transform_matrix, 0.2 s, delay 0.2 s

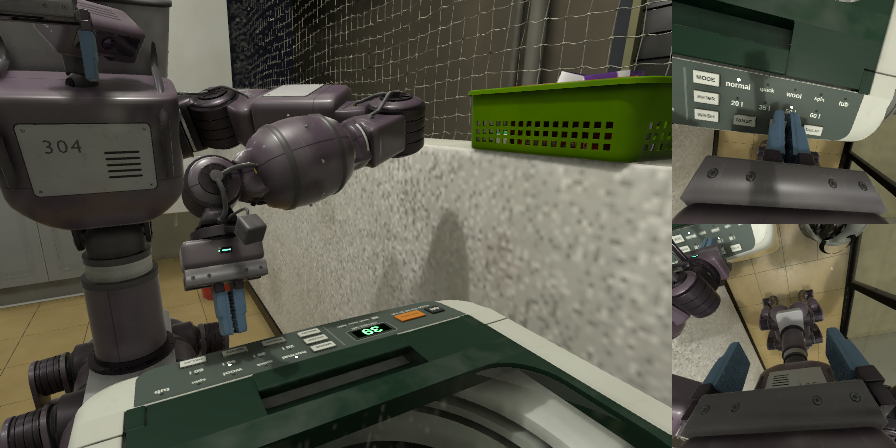R 460 -11 1220, 0 0 -100, 0 -100 0, 94. L 593 159 923, 46 -1 -89, 1 -100 1, 5. Camera 1030 90 1163, -87 42 -26, 43 90 0
right matrix: 1.000 0.000 -0.002 0.460 0.000 -1.000 0.000 -0.011 -0.002 0.000 -1.000 1.220; gripper: 0.094
left matrix: 0.885 0.006 0.465 0.593 0.010 -1.000 -0.006 0.159 0.465 0.010 -0.885 0.923; gripper: 0.005

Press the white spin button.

right matrix: 1.000 0.000 -0.001 0.459 0.000 -1.000 0.000 -0.012 -0.001 0.000 -1.000 1.220
left matrix: 0.885 0.006 0.465 0.549 0.009 -1.000 -0.005 0.158 0.465 0.008 -0.885 0.998; gripper: 0.066
